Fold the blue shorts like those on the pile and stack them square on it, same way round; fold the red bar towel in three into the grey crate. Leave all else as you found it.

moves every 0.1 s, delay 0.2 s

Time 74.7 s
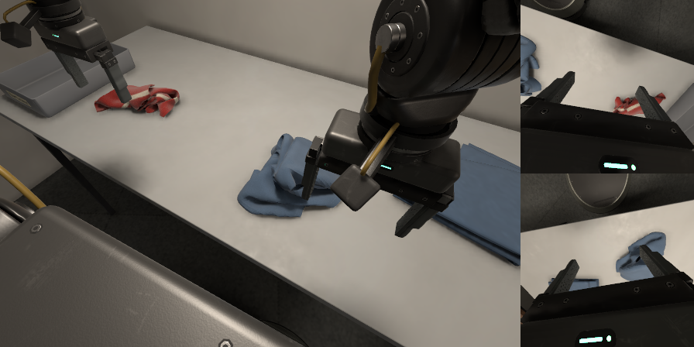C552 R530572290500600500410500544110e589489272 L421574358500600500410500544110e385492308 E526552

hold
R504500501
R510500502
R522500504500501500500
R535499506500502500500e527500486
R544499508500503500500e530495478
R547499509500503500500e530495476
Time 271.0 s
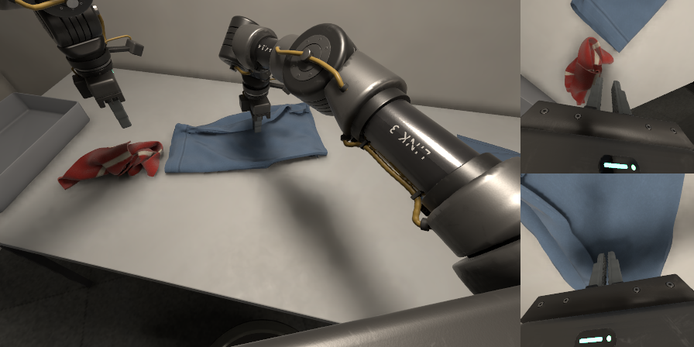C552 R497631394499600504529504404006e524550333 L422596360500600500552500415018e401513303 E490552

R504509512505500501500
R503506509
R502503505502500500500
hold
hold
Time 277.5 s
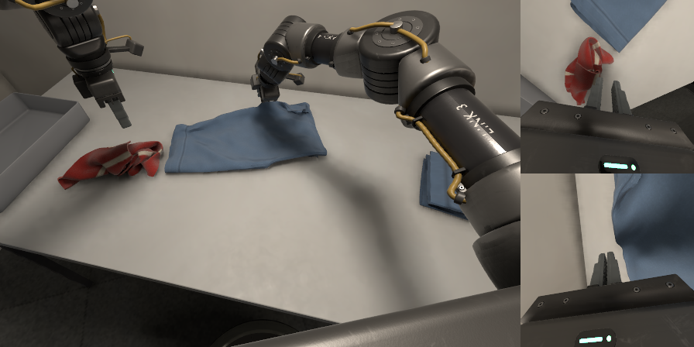C552 R500621426482579558519561423003e552548341 L422596360500600500552500415018e401513303 E490552

R525502487490503497500
R526502486490503497500
R526503486490503497500
R525503487490503497500
R523504489490503497500
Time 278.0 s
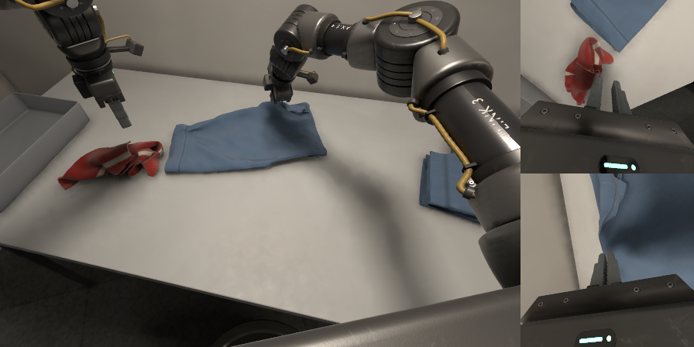C552 R513622420489588546518547413003e557545341 L422596360500600500552500415018e401513303 E490552

R523504490491503497500
R523506491491504498500
R524510491491504498500
R523517491492504499500
R519521492493503499500
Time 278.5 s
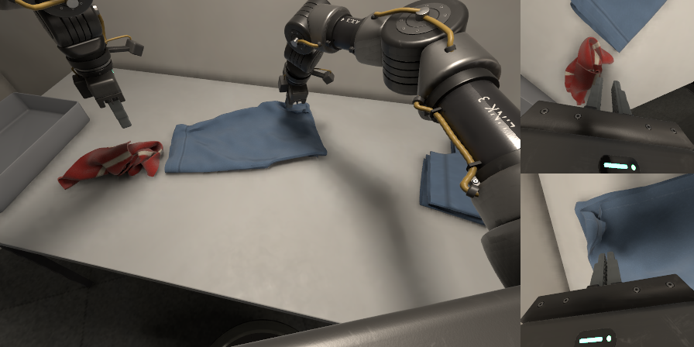C552 R525625415495595531514531406003e558545341 L422596360500600500552500415018e401513303 E490552

R513525496
R506525501498501499500
R502520506501500500500
R500510512504500500500
R502502519509500501500
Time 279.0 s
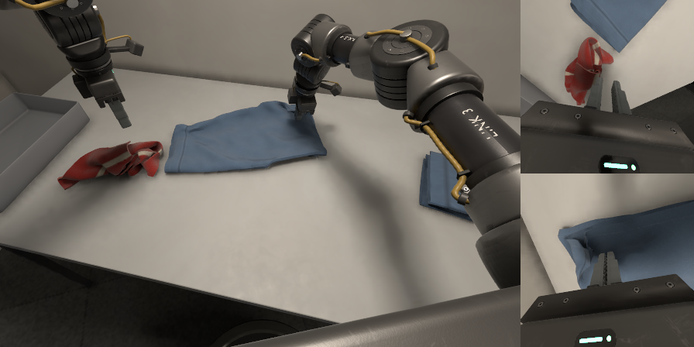C552 R530637414496597525511525404003e556553341 L422596360500600500552500415018e401513303 E490552

R503499525513500502500
R504497527514500503500
R502497526513500503500
R502496526512500503500
R501495526513500503500
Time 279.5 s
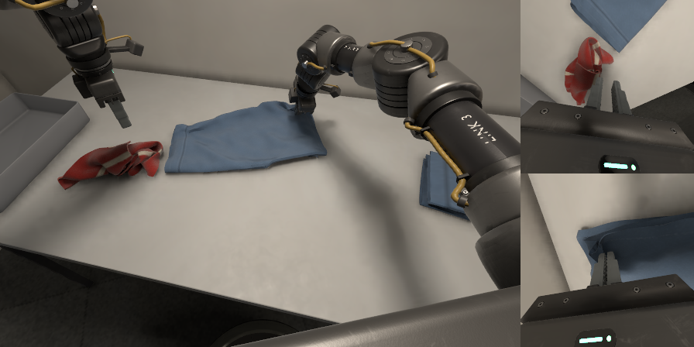C552 R531637426493590543510544411003e560556342 L422596360500600500552500415018e400513303 E490552

R503494528514500502500e505504500
R503494528514500502500
R502492522510500501500
R502490512506500500500
R501485504503499499500
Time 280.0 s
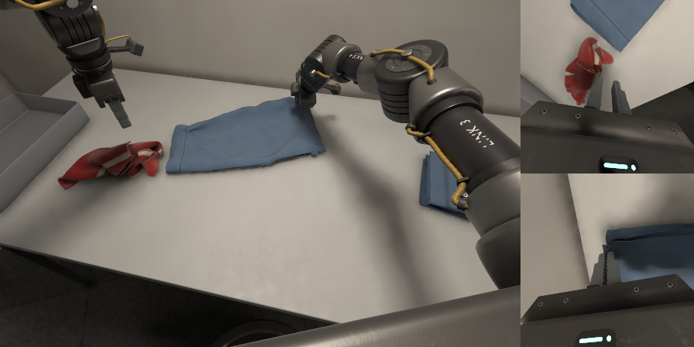C552 R532634439490579561508562422003e561559341 L422596360500600500552500415018e400513303 E490552

R502480497501497498500
R502476491499496497500
R502473488498496497500
R502478488498497497500
R501485490498498497500
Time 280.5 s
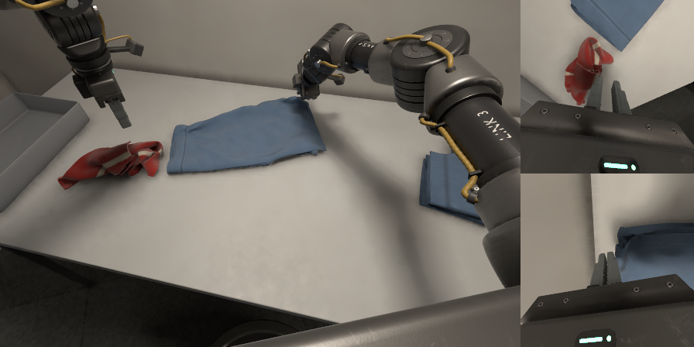C552 R533624437490578562514563423003e567550342 L422596360500600500552500415018e400513303 E490552

R501493494
R500497498
hold
hold
hold
hold
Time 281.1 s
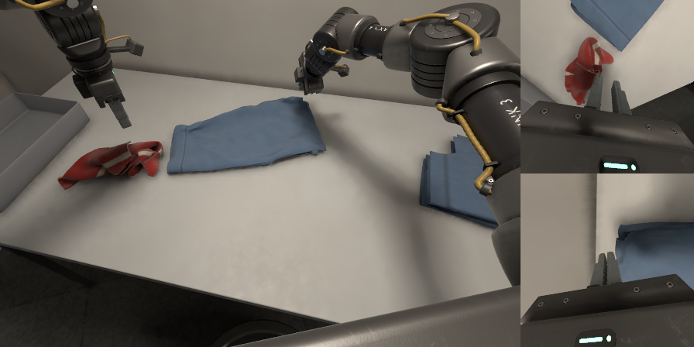C552 R534620434491579560517561422003e570546341 L422596360500600500552500415018e401513303 E490552

R499498495499498498505
R499495488498495497509
R497491479496492494500
R496487471495489491506
R493486465494487490500
R493486464493486490507e505473495
R493488465492485490500e501474495
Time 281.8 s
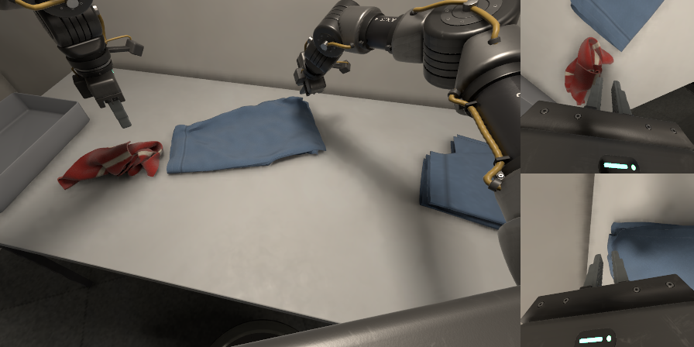C552 R532616425492583555533554423018e574538340 L422596360500600500552500415018e400513303 E490552

R493488466492485490506
R493490467492485491500
R492492467493484491506
R492494468493484492500
R492495469492484492504
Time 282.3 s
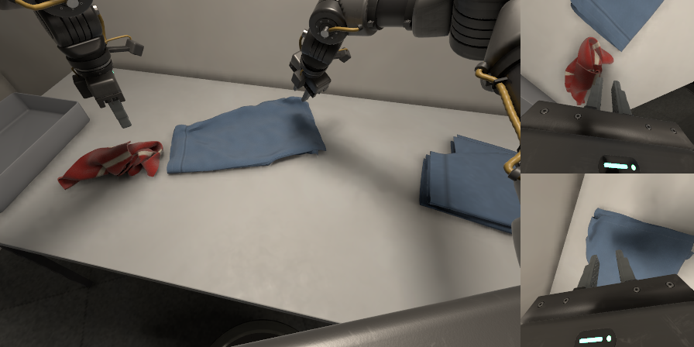C552 R529610408494590542560537429036e575526338 L422596360500600500552500415018e401513303 E490552

R492497470492484493500
R492499471492484493503
R491500473492483494500e491489497
R490501473492483494500
R489501473492483495500
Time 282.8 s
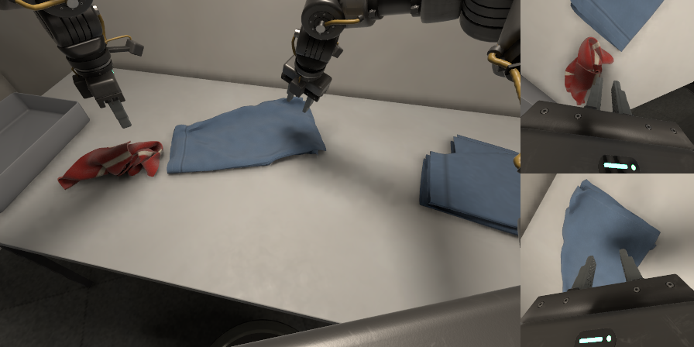C552 R525608392496596529582519446044e572520336 L422596360500600500552500415018e401513303 E490552

R489501474493483495505
R488501475492483496500
R488502476492483496503
R487502477492483497500
R486502478492483497500
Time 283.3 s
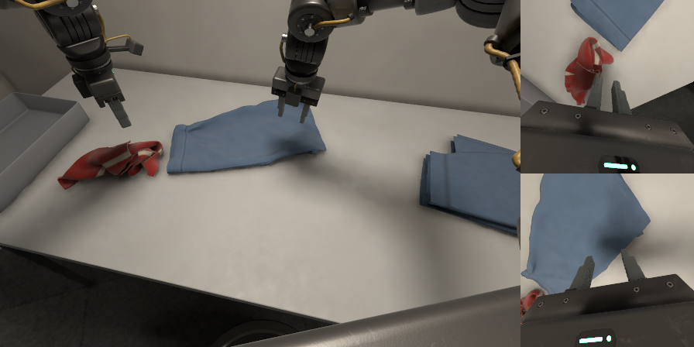C552 R520609380498599517595507469049e568517335 L422596360500600500552500415018e401513303 E490552

R486502479493483498500
R487503482493485499503
R490503486494488499500
R494502491496492499500
R497501496
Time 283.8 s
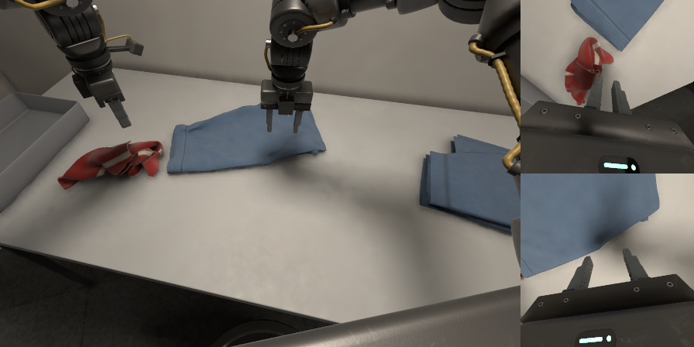C552 R513610369500600502600500500055e560516335 L422596360500600500552500415018e401513303 E490552

hold
hold
hold
R496504501500499501500
R491510502500498501497
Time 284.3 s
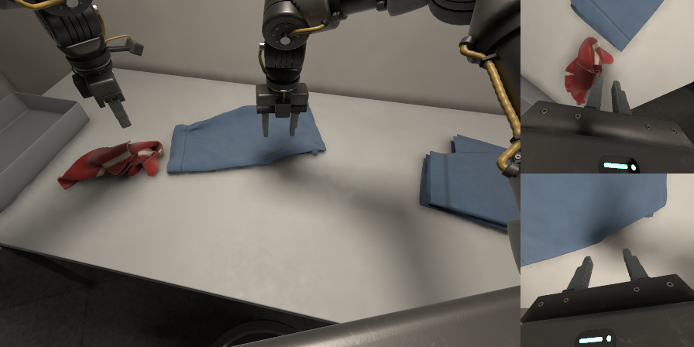C552 R511611367500600500600500505055e559517335 L422596360500600500552500415018e401513303 E490552

R484519504500497500500
R480526506500497500500
R480532506501498500500
R484535504501498500500
R489536502
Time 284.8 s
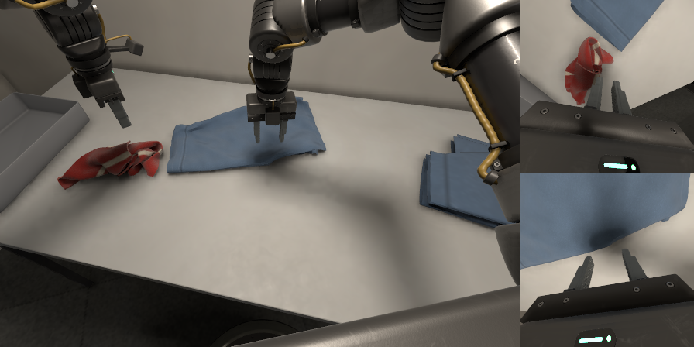C552 R504621369500600500600500509052e551525337 L422596360500600500552500415018e401513303 E490552

R493535501
R497528501500500501497e495524504
R498518500e500517503
R500509500
hold
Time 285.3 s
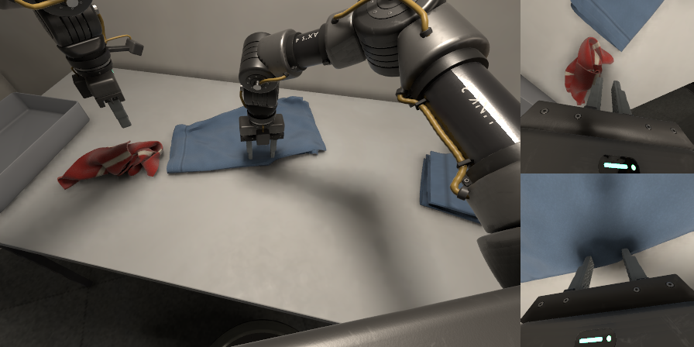C552 R500636370500600500599500510049e546535339 L422596360500600500552500415018e401513303 E490552

hold
hold
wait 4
R500502500
R500503500
R500504500
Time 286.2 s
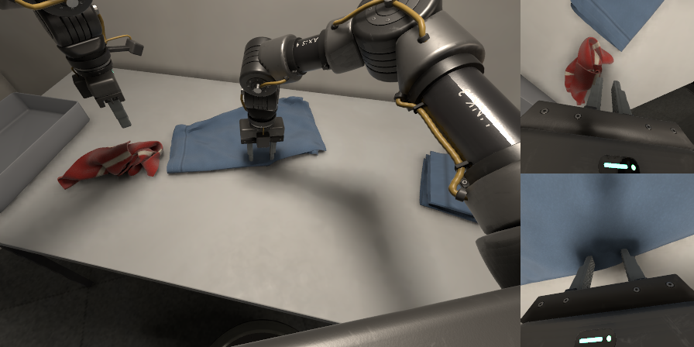C552 R500637370499600500599501510049e546538339 L422596360500600500552500415018e401513303 E490552

R500503500
R500503500
R500503500
hold
R500502499
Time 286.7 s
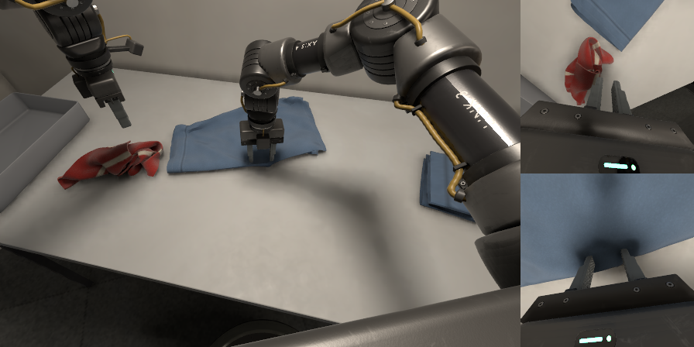C552 R500639370499600500599501510049e546539339 L422596360500600500552500415018e401513303 E490552

R500502499
R500502500500500500493
R500502500
hold
R500503499
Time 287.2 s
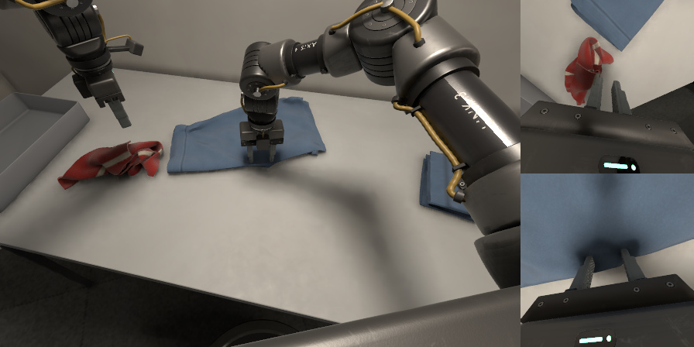C552 R500639370499600500599501510048e546539339 L422596360500600500552500415018e401513303 E490552

hold
hold
R500502500500500500495
R500503500
hold
hold
